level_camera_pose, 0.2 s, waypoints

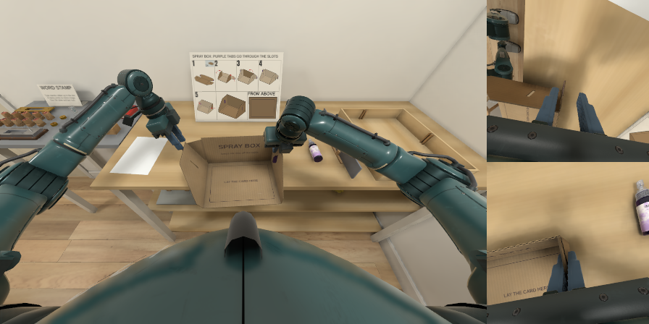R 115 390 403, -2 91 42, 100 0 6, 3. L -218 378 423, 25 97 2, -6 0 100, 30. Base. Head 0 49. Camera 1266, 0 75 66, 100 0 0
R529597351498591542600500506003 L445594356525597502494500600030 B500500500 E500500

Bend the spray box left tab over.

R529598351498591542600500506000 L446601356522598502494500600030 E500499
